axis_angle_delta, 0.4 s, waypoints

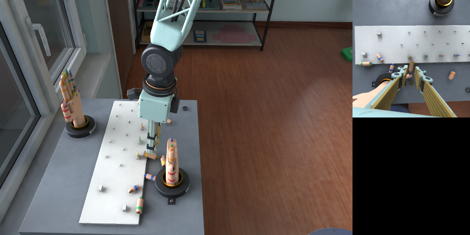R 827 -219 857, 12 -3 -99, -16 -99 1, 26. Base. Camera 741 404 1544, 1 -74 -67, -100 -2 1

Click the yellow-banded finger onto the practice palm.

position: 0.2 -0.1 -4.5; rotation: 1.00 0.01 -0.09 2.6
base: 0.0 0.0 0.0
